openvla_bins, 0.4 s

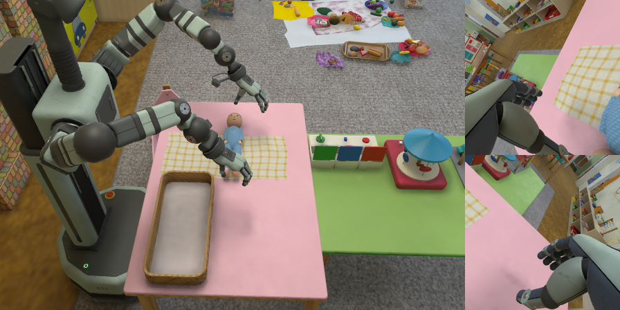R 6 61 1170, 2 68 73, 98 15 -16, 51, tips 13 7 105, 18 71 106, 3 72 105, -10 72 102. L 62 -172 1415, 1 68 73, -92 -28 28, 81, tips 13 14 102, 17 -90 104, 3 -92 104, -11 -93 101. Base. Camera 1057, -1 -68 -73

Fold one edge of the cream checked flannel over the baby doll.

171 119 179 127 102 100 164 128 128 128 128 128 128 128 128 128 128 128 128 158 166 139 128 128 128 206 128 122 129 128 136 128 128 139 128 128 139 128 128 128 128
